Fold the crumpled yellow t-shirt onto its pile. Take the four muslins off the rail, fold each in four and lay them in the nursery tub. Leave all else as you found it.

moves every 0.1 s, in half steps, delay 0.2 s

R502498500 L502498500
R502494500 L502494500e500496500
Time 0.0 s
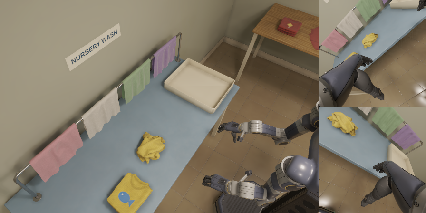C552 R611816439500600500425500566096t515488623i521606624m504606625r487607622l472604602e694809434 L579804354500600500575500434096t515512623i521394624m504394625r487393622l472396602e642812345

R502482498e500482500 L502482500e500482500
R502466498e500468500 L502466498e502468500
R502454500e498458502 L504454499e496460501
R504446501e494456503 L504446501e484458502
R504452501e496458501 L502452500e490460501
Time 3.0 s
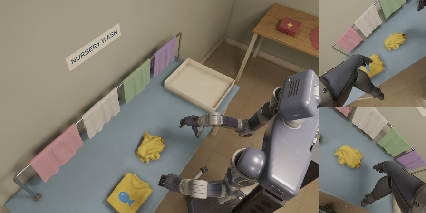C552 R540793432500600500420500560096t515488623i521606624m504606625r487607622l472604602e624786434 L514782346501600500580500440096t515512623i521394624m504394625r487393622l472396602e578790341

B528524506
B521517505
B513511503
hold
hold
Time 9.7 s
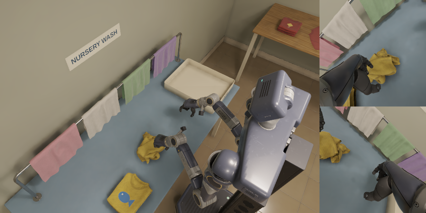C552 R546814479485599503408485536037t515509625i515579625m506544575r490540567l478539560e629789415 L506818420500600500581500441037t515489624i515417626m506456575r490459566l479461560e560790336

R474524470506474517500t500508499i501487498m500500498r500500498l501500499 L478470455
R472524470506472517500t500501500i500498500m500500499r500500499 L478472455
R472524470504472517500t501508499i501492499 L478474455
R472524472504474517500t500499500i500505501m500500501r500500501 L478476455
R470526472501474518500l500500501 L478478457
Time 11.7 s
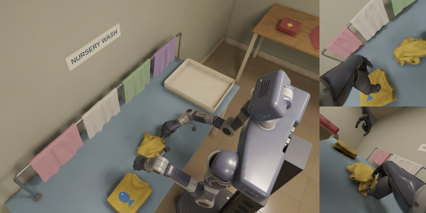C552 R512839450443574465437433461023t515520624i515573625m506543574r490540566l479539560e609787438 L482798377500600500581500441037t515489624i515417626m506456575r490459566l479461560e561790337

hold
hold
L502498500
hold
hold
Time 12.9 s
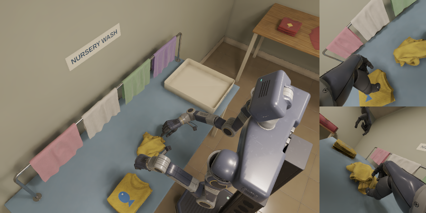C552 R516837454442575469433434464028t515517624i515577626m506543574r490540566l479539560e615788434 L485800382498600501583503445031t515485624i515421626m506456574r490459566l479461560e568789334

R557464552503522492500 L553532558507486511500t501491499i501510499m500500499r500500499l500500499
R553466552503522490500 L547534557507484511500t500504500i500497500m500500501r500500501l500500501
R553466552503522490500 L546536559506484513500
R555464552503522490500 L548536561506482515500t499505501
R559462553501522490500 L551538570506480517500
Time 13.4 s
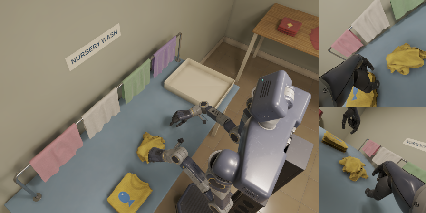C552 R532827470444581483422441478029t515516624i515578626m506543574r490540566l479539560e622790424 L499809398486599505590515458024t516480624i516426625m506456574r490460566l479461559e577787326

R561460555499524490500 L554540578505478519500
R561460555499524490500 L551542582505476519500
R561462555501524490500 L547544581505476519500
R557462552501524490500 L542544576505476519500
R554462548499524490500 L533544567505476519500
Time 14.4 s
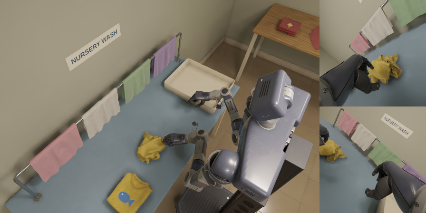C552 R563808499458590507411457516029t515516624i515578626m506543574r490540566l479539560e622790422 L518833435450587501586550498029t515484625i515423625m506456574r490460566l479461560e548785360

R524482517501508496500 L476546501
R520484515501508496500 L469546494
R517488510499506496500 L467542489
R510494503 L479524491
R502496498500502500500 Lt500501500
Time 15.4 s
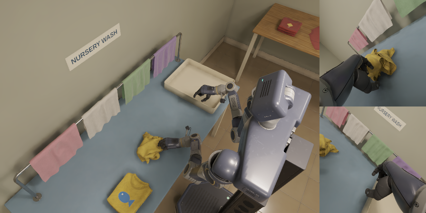C552 R570803505463592510411462525029t515516624i515578626m506543574r490540566l479539560e621790425 L510847435450587501587550499027t515482624i515423625m506456574r490460566l479461560e547783364

hold
L501504496i500504500
Lt500498501i500504500
L501502496t500498501i500504500
Lt500498500i500504500
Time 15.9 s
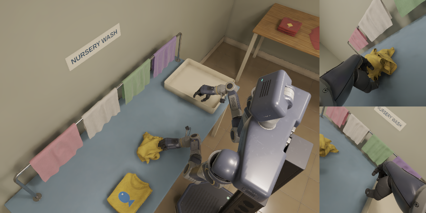C552 R570803505463592510411462525029t515516624i515578626m506543574r490540566l479539560e621790425 L510847435450587500587550499021t515478624i515427625m506456574r490460566l479461560e547783364

Lt500497500i500504500
Lt500497500i500504500
Lt500497500i500504500
Lt500497500i500504500
Lt500497500i500504500
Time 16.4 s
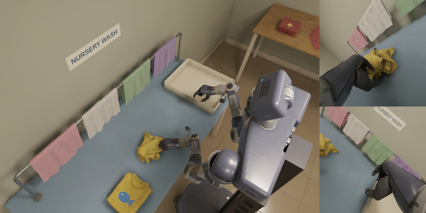C552 R570803505463592510411462525029t515516624i515578626m506543574r490540566l479539560e621790425 L510848434450587500587550499012t516472624i516434625m506456574r490460566l479461560e547783364

Lt500497500i500505500
L500498498t499497500i500505500
Lt499497500i500505500
Lt499497500i500505500
Lt500496500i500506500
Lt500496500i501506500
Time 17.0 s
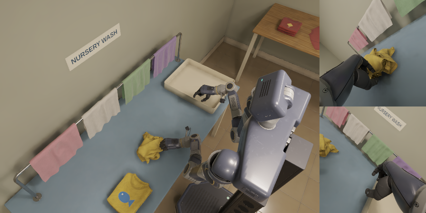C552 R570803505463592510411462525029t515516624i515578626m506543574r490540566l479539560e621790425 L510848434450587500587550499005t515468624i516440626m506456574r490460566l479461560e547783364

Lt500496500i501507499
Lt500495500i501507499
Lt500495500i501507499
Lt500494499i501507498
Lt500492499
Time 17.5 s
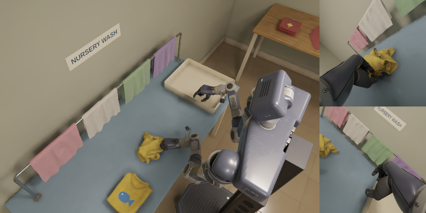C552 R570803505463592510411462525029t515516624i515578626m506543574r490540566l479539560e621790425 L510848435450587500587550499000t515465625i516446626m506456574r490460566l479461560e547783364

Lt501493498
Lt503476490i504523490m500500498r500500498l500500498
Lt505461479i508538477m500500497r500500497
Lt507454472i510545469m500500497l501500497
Lm500500497r500500497
Lm500500497r500500497l501499497
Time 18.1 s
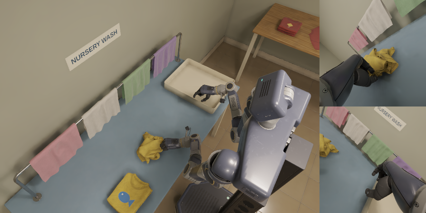C552 R570803505463592510411462525029t515516624i515578626m506543574r490540566l479539560e621790425 L510848435450587500587550499000t515462625i517448626m506456571r490460563l479461557e547783364

L500500498m500500497r500500497
Lm500500497r500500497l500500498
L500502498m500500497r500500497l500500498
Lm500500497l500500498
Lm500500497r499499498l500499498
L500500498l500499498
Lm500499498r500499498
L501502496r500499499l500499499
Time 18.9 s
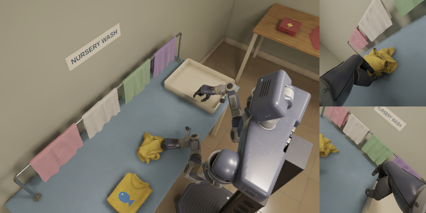C552 R570803505463592510411462525029t515516624i515578626m506543574r490540566l479539560e621790425 L510848435450587500587550499000t515462625i517448626m506456564r490459557l479459552e547783365

hold
Lr500498499
L500502498
hold
hold
hold
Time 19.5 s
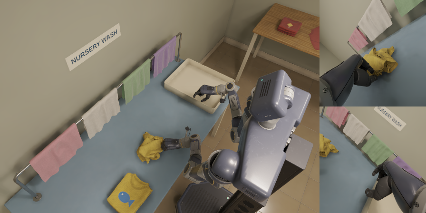C552 R570803505463592510411462525029t515516624i515578626m506543574r490540566l479539560e621790425 L510849435450587500586550499000t515462625i517448626m506455563r490457556l478458551e547783365

hold
hold
L499500496
L499502494
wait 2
L498484498500502498500e488502488
L498466500501504496500
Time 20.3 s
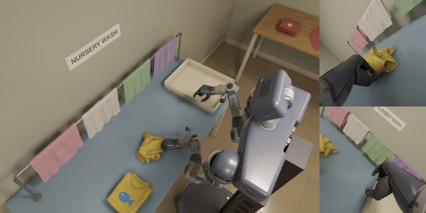C552 R570803505463592510411462525029t515516624i515578626m506543574r490540566l479539560e621790425 L510849434450587500587550499000t515462625i517448626m506455563r490457556l478458551e547783364

L498460500501506496500
L498460500501508496500
L496460501501506496500
L496460501501506496500
L498462500499506496500
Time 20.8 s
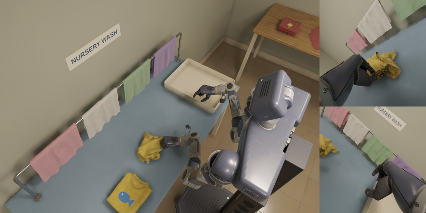C552 R570803505463592510411462525029t515516624i515578626m506543574r490540566l479539560e621790425 L509839435454589503588546494000t515462625i517448626m506455563r490457556l478458551e545785357

L498462500499506496500
L496460499501506496500
L498464500501506496500
L498478498
hold
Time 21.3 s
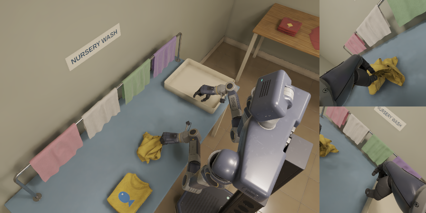C552 R570803505463592510411462525029t515516624i515578626m506543574r490540566l479539560e621790425 L508829436458591505590542488000t515462625i517448626m506455563r490457556l478458551e545787351

hold
hold
hold
R505498491502496502500 L498470502501510504500
R508498483503492506500 L491444505503518508500
R509498481503492508500 L490436503503520508500
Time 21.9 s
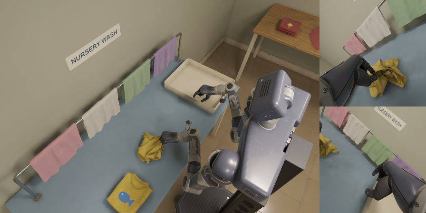C552 R570803505463592510411462525029t515516624i515578626m506543574r490540566l479539560e621790425 L508827436458590506590543487000t515462625i517448626m506455563r490457556l478458551e546787350

R509500481501492508500 L490434503503520508500
R508500483501490510500 L491434505503520508500
R508500485501490510500 L491436505503520508500
R508500485501492508500 L489436505505520509500
R506500483503492508500 L490436503505520509500i510545468
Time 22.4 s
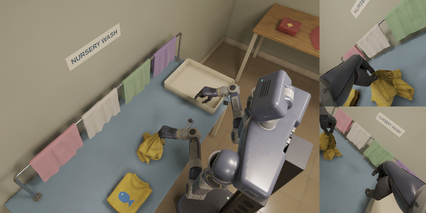C552 R572803501455589508413454516029t515516624i515578626m506543574r490540566l479539560e622790423 L505809438453587517582550472000t515461625i517447626m506455563r490457556l478458551e549788343

R506500485503492508500 L492434501503520508500
R506500485501490508500 L494436501503520508500
R506498487501490508500 L494436501505518509500
R506498487501492510500 L494436501507516509500
R504498486501492510500 L494434503509516509500
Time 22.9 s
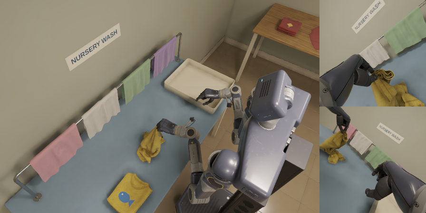C552 R573803497447585505416447508029t515516624i515578626m506543574r490540566l479539560e622790422 L502791440451582528571557459000t515461625i517447626m506455563r490457556l478458551e552789339

R504498486501492510500 L495434503509516509500
R506498489499492510500 L496434501509516509500
R506496487499492510500 L496436501509516509500
R504496488501492510500 L497436504509516509500e477496503
R504496488501492510500 L497434504507516509500e471494506
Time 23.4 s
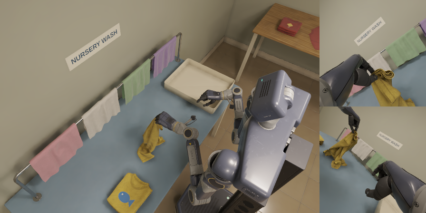C552 R574803494439579501421439502029t515516624i515578626m506543574r490540566l479539560e622790422 L501773442449575542559566453000t515461625i516447626m506455563r490457556l478458551e552789339

R504494488501492510500 L497434504507516509500e473494508
R504496488499494510500 L499434504509516509500e470494510
R502494488501492510500 L499436504509514509500
R501494490501492508500 L500440502509514509500
R501496494 L502462500
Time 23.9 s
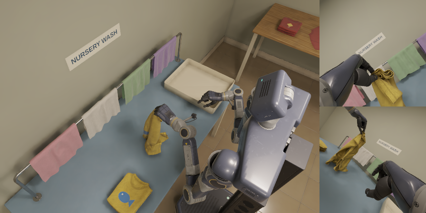C552 R575801491431573496427431497029t515516624i515578626m506543574r490540566l479539560e621790423 L500755444450568555546574450000t515461625i516447626m506455563r490457556l478458551e543787341

R501498496500498502500 L502486498502504502500
hold
hold
L500500498
hold
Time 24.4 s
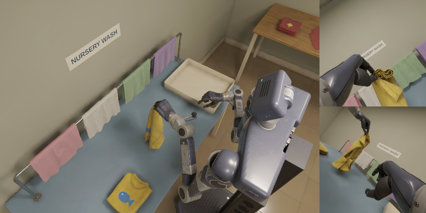C552 R575801490429570494430429494029t515516624i515578626m506543574r490540566l479539560e621790423 L500748445451564559540577450000t515461624i516447626m506455563r490457556l478458551e541787341

hold
hold
hold
hold
hold
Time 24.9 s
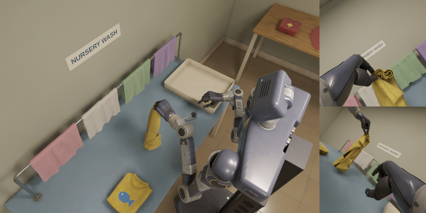C552 R575801490429570494430429494029t515516624i515578626m506543574r490540566l479539560e621790423 L500748445451564559540577450000t515461625i516447626m506455563r490457556l478458551e541787341

hold
hold
hold
hold
hold
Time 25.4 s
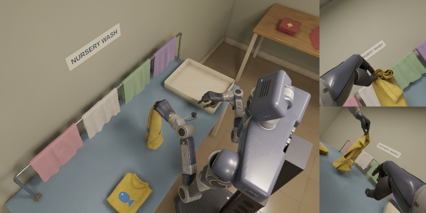C552 R575801490429570494430429494029t515516624i515578626m506543574r490540566l479539560e621790423 L500748445451564559540577450000t515461625i516447626m506455563r490457556l478458551e541787341

hold
hold
Li510545468
hold
hold
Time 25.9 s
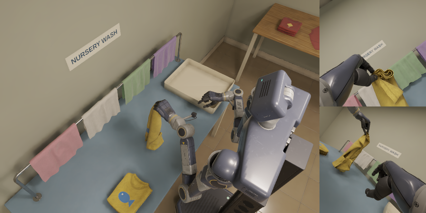C552 R575801490429570494430429494029t515516624i515578626m506543574r490540566l479539560e621790423 L500748445451564559540577450000t515461625i516447626m506455563r490457556l478458551e541787341

hold
hold
hold
hold
hold
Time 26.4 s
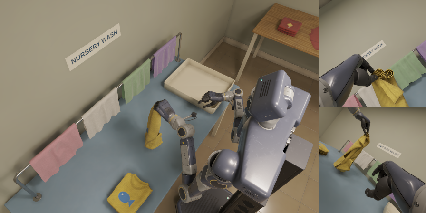C552 R575801490429570494430429494029t515516624i515578626m506543574r490540566l479539560e621790423 L500748445451564559540577450000t515461625i516447626m506455563r490457556l478458551e541787341

hold
hold
hold
hold
hold
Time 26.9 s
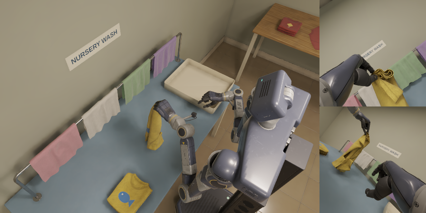C552 R575801490429570494430429494029t515516624i515578626m506543574r490540566l479539560e621790423 L500748445451564559540577450000t515461625i516447626m506455563r490457556l478458551e541787341

hold
hold
hold
hold
R488492482500502514500t500501500i500498500
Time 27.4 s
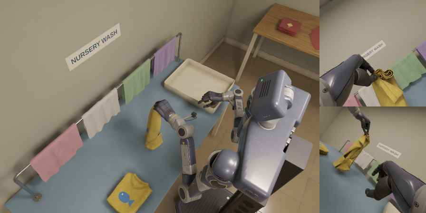C552 R575801490429570494430429494029t515516624i515578626m506543574r490540566l479539560e621790423 L500748445451564559540577450000t515461624i516447626m506455563r490457556l478458551e541787341

R474484468498502526500t501512498i501488498m500500499r500500499l500500499
R469482463498502532500t500503500i500497500m499500500r500501500
R467482463498502532500t500511499i501490499m500500499r500500499
R463482463498502532500t499498501i499502501m500500501r499500500
R461480462500502532500
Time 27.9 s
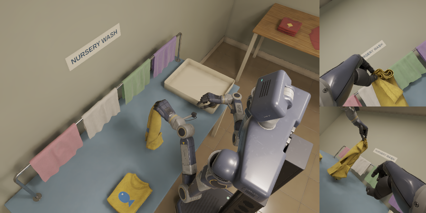C552 R569797484417555494445417496020t515522624i515571625m506543574r490540566l479539559e623789415 L500748445451564559540577450000t515461624i516447626m506455563r490457556l478458551e541787341

R459480462500502532500l500500501
R457480460498502532500t500498500i500502500
R455480459498502532500
R455480459498502532500r501500500
R451480459500502532500
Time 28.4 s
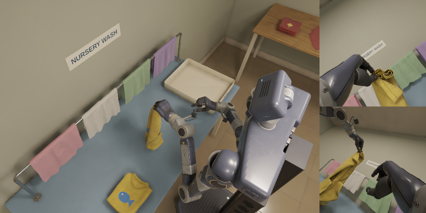C552 R556791474404528495472404499022t515521624i515573626m506543574r490540566l478539560e628788407 L500748445451564559540577450000t515461624i516447626m506455563r490457556l478458551e541787341

R449480459500502532500
R445478458500502532500
R441476458500502532500
R440476455500504532500
R441476458500504530500
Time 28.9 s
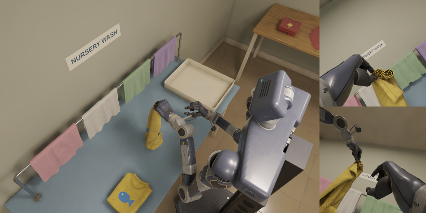C552 R541784463400498497502400500022t515521624i515573626m506543574r490540566l479539560e630788409 L500748445451564559540577450000t515461624i516446626m506455563r490457556l478458551e541787341

R461484472499502520500
R484492488
R493496491501500504500
R495496491501500504500
R493496493499500504500
